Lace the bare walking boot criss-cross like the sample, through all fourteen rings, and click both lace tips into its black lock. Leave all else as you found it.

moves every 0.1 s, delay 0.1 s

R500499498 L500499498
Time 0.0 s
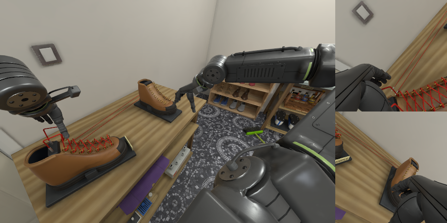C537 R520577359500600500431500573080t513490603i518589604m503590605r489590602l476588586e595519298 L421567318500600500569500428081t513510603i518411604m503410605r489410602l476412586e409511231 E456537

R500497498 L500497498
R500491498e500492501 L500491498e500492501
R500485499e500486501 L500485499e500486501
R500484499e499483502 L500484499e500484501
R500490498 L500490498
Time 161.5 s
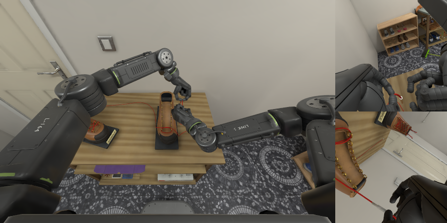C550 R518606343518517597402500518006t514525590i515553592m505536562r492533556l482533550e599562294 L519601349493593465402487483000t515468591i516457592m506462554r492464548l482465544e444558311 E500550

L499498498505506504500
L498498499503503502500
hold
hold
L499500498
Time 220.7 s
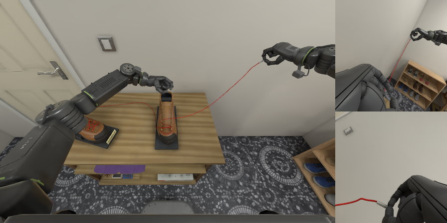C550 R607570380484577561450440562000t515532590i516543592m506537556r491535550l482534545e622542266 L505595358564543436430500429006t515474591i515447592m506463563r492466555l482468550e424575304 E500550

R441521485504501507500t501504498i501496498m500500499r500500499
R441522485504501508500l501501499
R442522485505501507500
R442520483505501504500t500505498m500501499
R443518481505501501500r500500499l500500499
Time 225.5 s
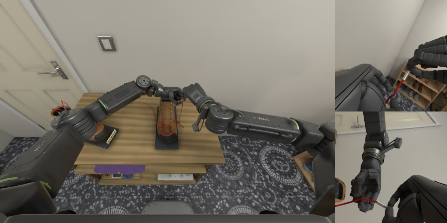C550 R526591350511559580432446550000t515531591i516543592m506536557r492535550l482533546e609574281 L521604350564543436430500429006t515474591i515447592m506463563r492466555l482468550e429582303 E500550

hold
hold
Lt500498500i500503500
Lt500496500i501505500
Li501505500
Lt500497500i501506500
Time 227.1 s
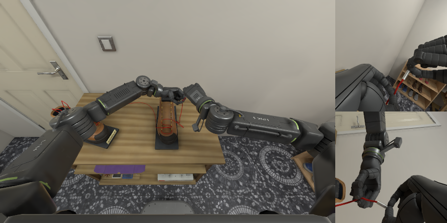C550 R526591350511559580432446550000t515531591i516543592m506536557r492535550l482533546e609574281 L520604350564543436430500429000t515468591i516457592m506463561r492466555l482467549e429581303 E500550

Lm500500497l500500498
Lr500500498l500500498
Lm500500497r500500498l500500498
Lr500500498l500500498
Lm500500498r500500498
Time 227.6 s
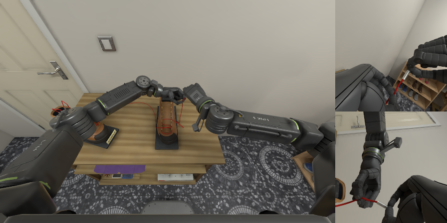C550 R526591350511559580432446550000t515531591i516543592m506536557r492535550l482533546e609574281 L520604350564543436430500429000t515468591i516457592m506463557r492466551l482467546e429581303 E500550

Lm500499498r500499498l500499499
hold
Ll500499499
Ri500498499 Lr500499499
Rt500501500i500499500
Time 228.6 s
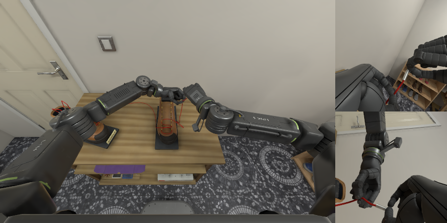C550 R526591350511559580432446550000t515530591i516544592m506537557r492535550l482533546e609574281 L520604350564543436430500429000t515468591i516457592m506462554r492465548l482466544e429581303 E500550

Rt500498500m499500504r500499504
Rm499500503l501499502
Rm500500502l501500501
Rr500500501l501500501
Rm500500501
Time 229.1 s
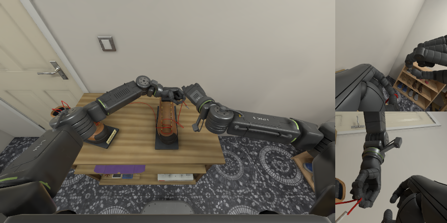C550 R526591350511559580432446550006t515526591i515553592m505537561r492534555l482532549e609574281 L520604350564543436430500429000t515468591i516457592m506462554r492465548l482466544e429581303 E500550

hold
hold
hold
R500497496
R501495493
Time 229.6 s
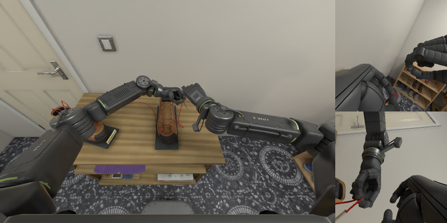C550 R526591350511559580432446550006t515526591i515553592m505537562r492534555l483532550e609574281 L520604350564543436430500429000t515468591i516457592m506462554r492465548l482466544e429581303 E500550

R502494489500500498500 L499498499503502502500
R501495487501499497500 L499497499506505504500
R498500488503498493500 L499496499509509506500
R495506489505496489500 L499496499511511508500
R491512490507495485500 L499495499512512510500
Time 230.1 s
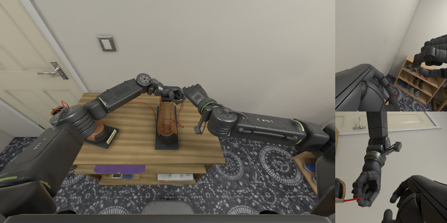C550 R527590347513558580429448549006t515526591i515553592m505537562r492534555l483532550e611573280 L520604350559549436426501433000t515468591i516457592m506462554r492465548l482466544e430579304 E500550

R489516491508494482500e493505506 L499495498513513510500
R488518492509493481500e492504507 L499495498513513510500
R488519492509493480500e492504507 L498495498514514510500
R488520492509493480500e491505507 L499494498514513511500
R488520492509493480500 L499494498514513511500
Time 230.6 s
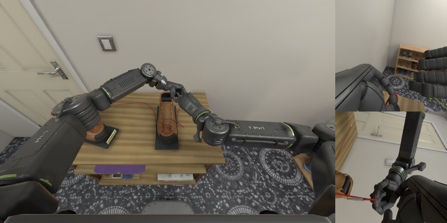C550 R523596343519543588414465536006t515526591i515553592m505537562r492534555l483532550e608575282 L519603350538569438414501449000t515468591i516457592m506462554r492465548l482466544e436572308 E500550

R489518495509493480500 L499495498513513511500
R489517497509493480500 L499495498513514510500
R491514501508493482500 L498496497514514510500
R492511503507494484500 L499496497514513510500
R495507503505496488500 L499495497514513510500
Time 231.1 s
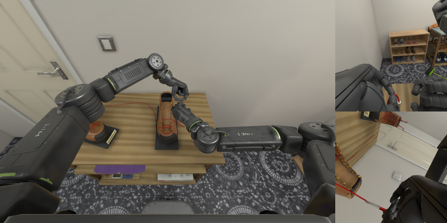C550 R518604342520525595403489523006t515526591i515553592m505537562r492534555l483532550e604578285 L518602350513585449405495468000t515468591i516457592m506462554r492465548l482466544e441564310 E500550

R496504502504497492500 L499495497513513510500e510477503
R498502501502498496500 L499496497512512510500e509477502
R499500500 L498497497511510509500e507479502
L499498497508508506500
L499498498505506504500
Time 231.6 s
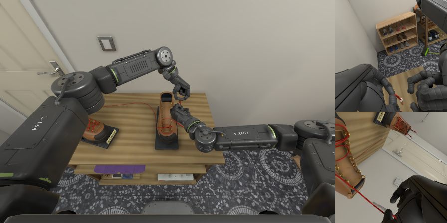C550 R517606344518517597402500518006t515526591i515553592m505537562r492534555l483532550e603577286 L517600350492594467402486484000t515467591i516457592m506462554r492465548l482466544e444555311 E500550

L499498498503503502500
hold
hold
hold
hold
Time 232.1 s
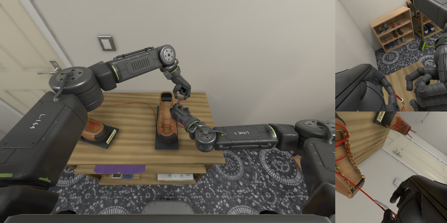C550 R517605344518517597402500518006t515526591i515553592m505537562r492534555l483532550e603577286 L517600350487595472402483488000t515467591i516457592m506462554r492465548l482466544e444553312 E500550

hold
hold
hold
hold
hold
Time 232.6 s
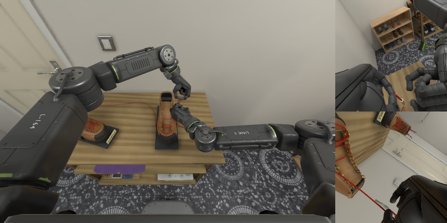C550 R517605344518517597402500518006t515526591i515553592m505537562r492534555l483532550e603577286 L517600350487595472402483488000t515467591i516457592m506462554r492465548l482466544e444553312 E500550

hold
hold
R499500502502500500500
R498500506503500500500
R498501510505500499500e495500504
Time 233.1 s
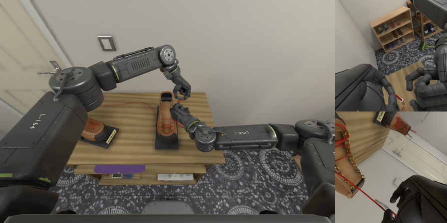C550 R517605344518517597402500518006t515526591i515553592m505537562r492534555l483532550e603577286 L517600350487595472402483488000t515467591i516457592m506462554r492465548l482466544e444553312 E500550

R497501511506500499500
R498501509506500499500
R498500506504500500500
hold
hold
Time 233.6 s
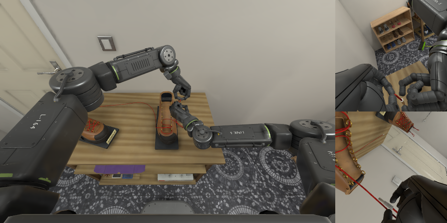C550 R516606349518509598402499518006t515526591i515553592m505537562r492534555l483532550e601578287 L517600349487595472402483488000t515467591i516457592m506462554r492465548l482466544e444553311 E500550

L499499499
hold
hold
hold
Rt500502500i500497500
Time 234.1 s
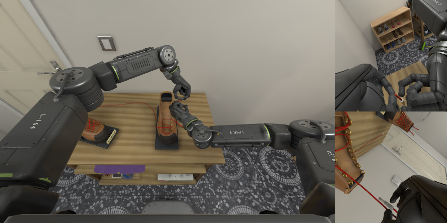C550 R516606349518509598402499518006t515526591i515553592m505537562r492534555l483532550e601578287 L517600350487595472402483488000t515467591i516457592m506462554r492465548l482466544e444553312 E500550

Rt500504500i501494500
hold
Rt500503500i501494500
Rt500502500i501494499
Rt500503500i500495499
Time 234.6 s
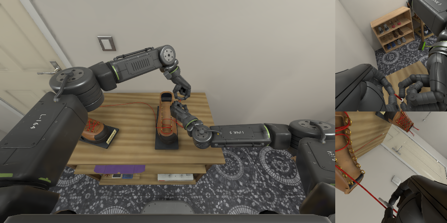C550 R516606349518509598402499518000t515530591i516547592m505537562r492534555l483532550e601578287 L517600350487595472402483488000t515467591i516457592m506462554r492465548l482466544e444553312 E500550

Rt500500499i500498499
Rt500503497i500497497m500500498r500500498l500501499
Rm500500497l500500498
Rt501505498i501495498r500500497
Ri501496499m500500497l500500498
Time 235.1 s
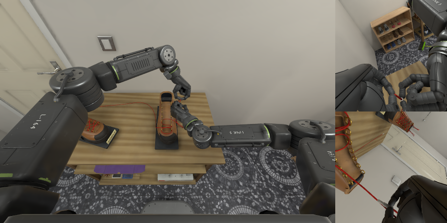C550 R516606349518509598402499518000t514530590i516545591m505537560r492534554l482533549e601578287 L517600350487595472402483488000t515467591i516457592m506462554r492465548l482466544e444553312 E500550

Rr500500498l501500498
Rm500500497r500500498
Ri500496497r500500498l500501498
Lt501495497
Rm500500498r500501498 Lt500498498i500502498m500501502r500500501l500500501
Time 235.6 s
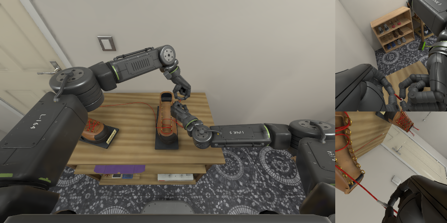C550 R516606349518509598402499518000t515531590i516544592m505537556r492534551l483533546e601578287 L517600350487595472402483488000t515467591i516457592m506462554r492465548l482466544e444553312 E500550

Lt500503499i499495499m500501505l501502502
Lt500506500i499490500m500501506r500500504l500501504
Lt500507500i499490500m500500506r500501504
Ri501496498m500501499r499501499l500501499 Ll500500502
Lt500502500l500500501
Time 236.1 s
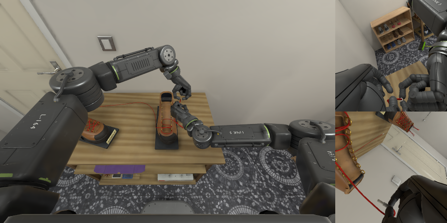C550 R516606349518509598402499518000t515531590i516544592m505537554r492535549l482534545e601578287 L517600350487595472402483488003t514472590i515449592m506464560r492465552l482467547e444553312 E500550

Li499500500r500500502l500500501
Li500501500l500500501
Ll500500501
Lr500501501l501500502
hold
